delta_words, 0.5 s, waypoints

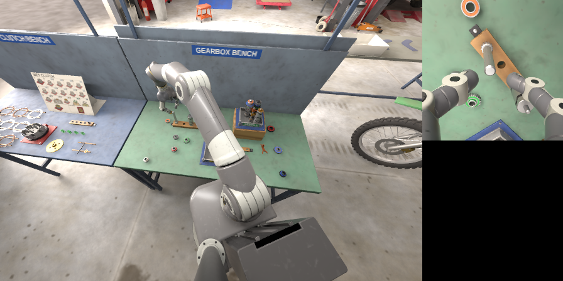R -272 711 718, 6 100 5, 73 -8 67, 34, tips 0 -30 176, 30 125 157, 0 28 178, -30 122 160. Base. Head -19 58. Camera 892, 0 84 54, 100 0 0

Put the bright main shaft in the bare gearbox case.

R down 35 close 17t500509500i500501499m500491500r500503497 B500500500 E500500
